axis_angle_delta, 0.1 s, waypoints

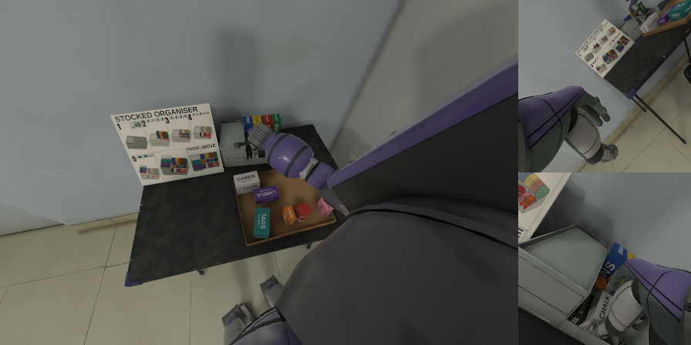R 525 -330 849, 12 -6 -99, 87 -47 13, 31, tips 15 14 125, 15 76 125, 6 45 63, -10 43 56. L 176 455 881, 27 3 -96, -81 54 -21, 40, tips 15 -19 124, 24 -74 125, 6 -75 125, -10 -40 66. Base. Head -35 55. Camera 73 -41 1416, 47 -33 -82, -57 -82 0

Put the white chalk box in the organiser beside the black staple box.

right position: 0.0 0.0 0.1; gripper: 1.7; thumb: 0.0 0.9 -0.2; index: 0.0 -0.8 -0.1; middle: 0.0 0.0 0.0; ring: 0.0 -0.1 0.0
left position: 0.0 0.0 0.0; rotation: -0.95 -0.30 -0.05 0.2; gripper: 4.0; thumb: 0.0 0.0 0.0; index: -0.1 -0.1 0.0; middle: 0.0 -0.1 0.0; ring: 0.0 0.0 0.0
base: 0.0 0.0 0.0
head: 0.5 -0.2
